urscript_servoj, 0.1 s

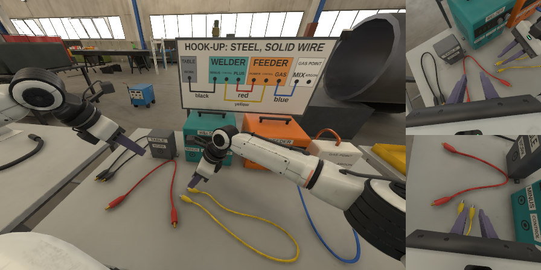R joints 82 -10 -90 63 94 -65 -28, 440 219 74, -6 41 -91, 99 14 0, 33. L joints 97 103 -75 134 93 -81 23, 369 392 230, 47 -7 -88, -15 -99 0, 40. Torso joints 361. Base. Head 26 35. Camera 150 38 528, 74 36 -57, 43 -90 0
servoj([1.4389, -0.1754, -1.5783, 1.0973, 1.6408, -1.1431, -0.4841]) # right
rq_move(189) # right
servoj([1.6959, 1.8044, -1.3003, 2.3380, 1.6296, -1.4126, 0.4022]) # left
rq_move(175) # left
set_torso([0.361])
set_base([0.000, 0.000, 0.0000])
set_head([0.4462, 0.6026])

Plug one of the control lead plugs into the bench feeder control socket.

servoj([1.4123, -0.1782, -1.6268, 1.0872, 1.6370, -1.0907, -0.4776]) # right
servoj([1.6976, 1.8035, -1.2975, 2.3369, 1.6322, -1.4162, 0.4023]) # left
set_torso([0.360])
set_base([0.000, 0.000, -0.0001])
